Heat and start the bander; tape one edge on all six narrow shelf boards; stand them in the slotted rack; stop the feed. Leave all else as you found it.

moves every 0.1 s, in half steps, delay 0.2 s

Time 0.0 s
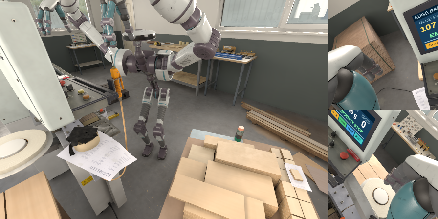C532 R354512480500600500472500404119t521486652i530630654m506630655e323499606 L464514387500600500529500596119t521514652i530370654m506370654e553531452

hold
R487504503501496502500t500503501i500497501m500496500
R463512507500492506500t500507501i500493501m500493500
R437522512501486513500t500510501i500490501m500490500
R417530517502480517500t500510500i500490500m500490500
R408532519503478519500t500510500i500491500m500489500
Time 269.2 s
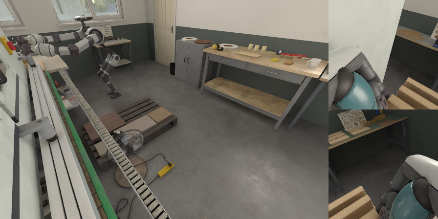C537 R000627723494574433401503512000t529552601i528549649m509555593e063600861 L065626634430570491496509599000t530446600i527448651m509445593e205612715

R486474510i503484490 L504474489
R497442514t500502500i501494496e492468509 L510444500i506516490
R513422519i499504501e488460522 L518422511t500498499i501504498
R541418532i498510504 L539418533t500498500i499493503
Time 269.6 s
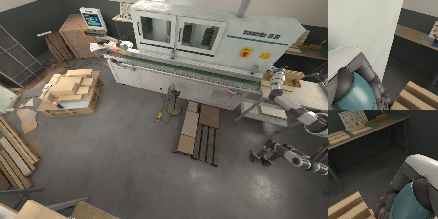C557 R999783587470574560590503542000t529551601i528546648m509555593e999757428 L938783623556570544554509416000t529449601i529456646m509445593e863768479

R472434429i498513506 L478432426i498491504e425482478
R467472430t500501499i498510504 L476470422500498500500i499492503e422498473
R459506444t501502499i499505503 L479498430500494500500t500498499i499493503e433508472
R449534449497500500500 L476524425497492500500i499496502e433518470
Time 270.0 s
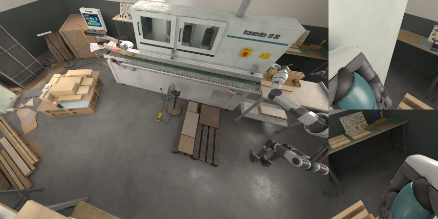C557 R999768576471574560591502542000t529553601i527556652m509555593e999753420 L935767612555570545555510417000t529447601i527448650m509445593e851765475

R439544442497502500500 L470528414497490500500e424518462
R430544431499502501500 L467526403499488499500i500499501e421516456
R427540426 L466522397499488499500i500498501
R430542426499502501500e519522479 L463526397497488500500
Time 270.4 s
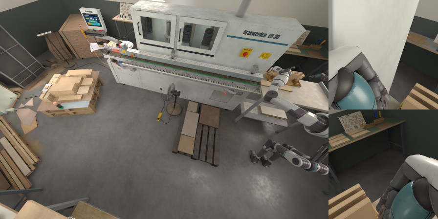C557 R999774565471574561591502541000t530555600i526560653m509555593e999758414 L929771596552570549560510421000t529446600i526442653m509445593e836768468

R430544431e515522481 L461530403497490500500
R428546433e511524485 L447536415497492500500
R428548430497500500500e508524488 L434538427499492501500
R427544429497502500500e504522493 L418540442
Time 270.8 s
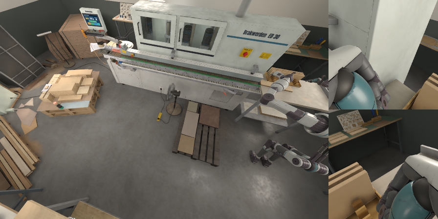C557 R999782550472574561592502540000t530555600i526559653m509555593e999763410 L921776575548570553567510426000t529446600i526440654m509445593e821770458

R427542429e498526496 L410540457497498500500
R430544431499502499500e496528499 L402544468
R436542437e493526502 L404544478
R446536449e492520503 L413546495
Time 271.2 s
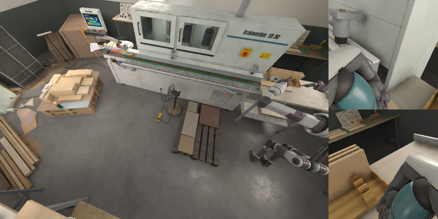C557 R999790535473574561592502538000t530555600i526559653m509555593e999768408 L904784564546570555569510429000t529446600i526440654m509445593e806768444

R460524464e494512503 L424546512
R479514481 L446542524
L467534527
R499502501499500501500 L485518519
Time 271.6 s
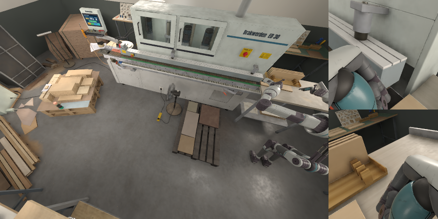C557 R999796525473574562593502538000t530555600i526559653m509555593e999771409 L886793564546570554569509428000t529446600i526440654m509445593e798766435

hold
hold
hold
hold
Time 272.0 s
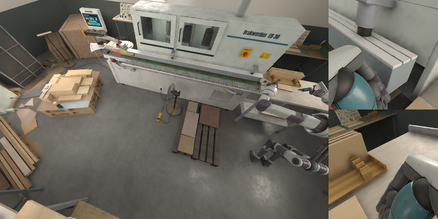C557 R999797525473574561593503538000t530555600i526559653m509555593e999771409 L884796567546570554569509428000t529446600i526440654m509445593e798766435

R497516516 L514514515
R490532529 L525530526
R490550529 L527550527500498500500
R495554517500502500500e488524505 L517558518
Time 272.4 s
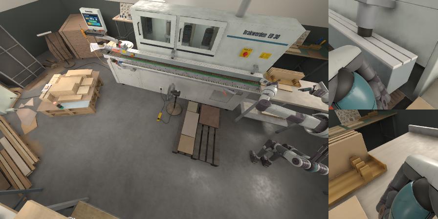C557 R999799527473574561593503538000t530555600i526559653m509555593e999773410 L885797569546570554569509428000t529446600i526440654m509445593e800769437

R497552506e492522500 L507554507
R497540500e497518497 L501540499
R496524502 L506526497
R490510505 L511510497
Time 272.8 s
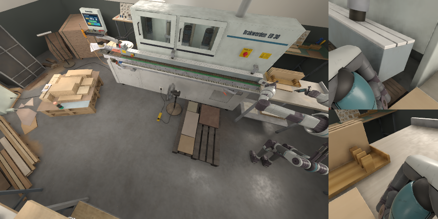C557 R999809530473575561593503537000t530555600i526559653m509555593e999778411 L888808572546570554570509429000t529446600i526440654m509445593e803773439

R483502507 L515508495500500500500i499497501
R476502506 L521508492
R472500504i500501500 L523508489i499497501e506498508
R469502504i500499500 L525510487e505498507
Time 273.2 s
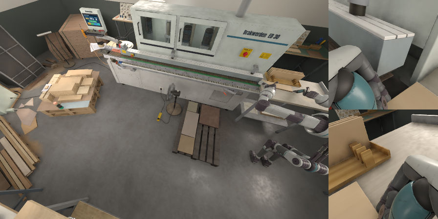C557 R999811531474574561593503537000t530555600i526561654m509555593e999779413 L891810571546570555570510429000t529446600i526441653m509445593e804774440

R469506507 L523510489e506504505
R469508507i502491498 L526512489i501509498
R468508506i502487497 L528512490i502513496
R468508506i503483496 L528512490i503518495
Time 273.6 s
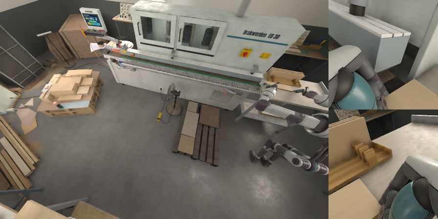C557 R997810531475574562593502536000t530555600i523575657m509555593e999779415 L893809568545570556571511430000t529445600i523426657m509445593e804774440

R471510506i503480495 Li504523494
Ri504477494 L521514495i504528493
R475510507i504475493 Li505531492
Ri505472492 Li505534491
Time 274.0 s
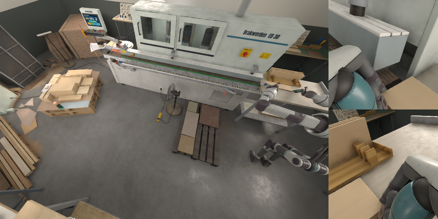C557 R996810531476574562594502535000t530555600i523578658m509555593e999779416 L894809568544570556571511431000t529445600i523419658m509445593e804774440

Ri505470491 Li506535490
Ri505468490 Li506536489
R476502503i506466489e496494504 L527504494i506538488
R477490501500492503500i506465488e500488503 L529488491i504538487
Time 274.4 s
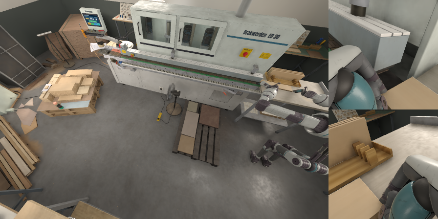C557 R996810531476574562594501534000t530555600i523577658m509555593e999779416 L893810568544570557571511431000t529445600i525422658m509445593e804774440

R486474498i507463487e506484500 L538472488499506499500i505539486
R495456493i507462486e512480495 L549456482i507540485
R508442488i507463486e521474489 L564442477i508540485
R519432488e525470485 L579434475i508541484
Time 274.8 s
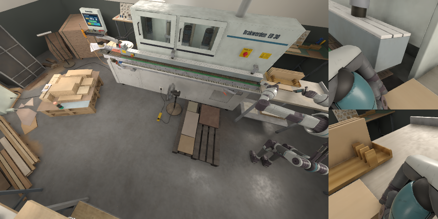C557 R998807530476575562594502535000t530555600i524573657m509555593e999776414 L894806568543570556572511431000t529445600i523425657m509445593e804773441

R528424490e530464479 L591426477i508542483
R538420494i506467486e534458474 L601422478
R544420496e533460473 L608420482
R548424503500490503500i506466486e531464471 L614424484500506497500i508542483
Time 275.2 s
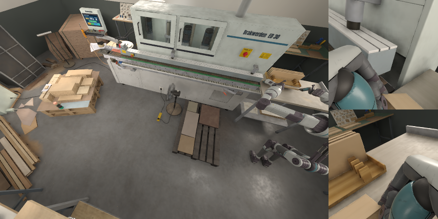C557 R999794527476575562594502534000t530555600i524569656m509555593e999768408 L903793564543571556572510432000t529445600i524426657m509445593e810772447

R554438527501488501500e524470476 L616438500500504497500i509542482
R558462558501486501500e514478488 L614462519501502499500i509543482
R547484577503486503500e499490504 L604486534501502499500i509544481
R527496578503486503500i506465485e487498518 L587500541500502497500
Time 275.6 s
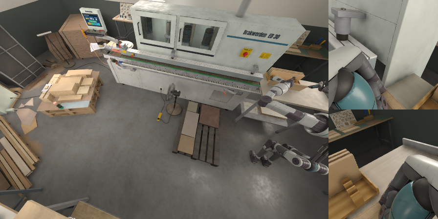C557 R999780528475575561593502536000t530555600i524570656m509555593e999762402 L919779565542571557574510433000t529445600i524427657m509445593e823772459

R505496572e479500527 L570498544
R492498566i507465485e472502534 L559498542501506499500
R486498560e471502536 L552498541
R482500556i507465484e471504533 L550500540i509544480
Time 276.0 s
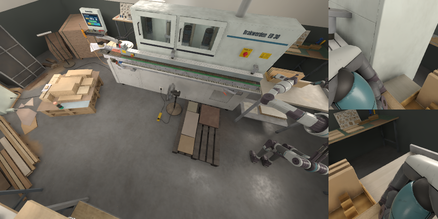C557 R999780543472575559592503540000t530555600i524568656m509555593e999761404 L930779576540571558576510435000t529445600i524427657m509445593e836774466

R475500542i507465484e475502528 L547502526
R467500524i507465483 Li509545479
Ri507465482
hold
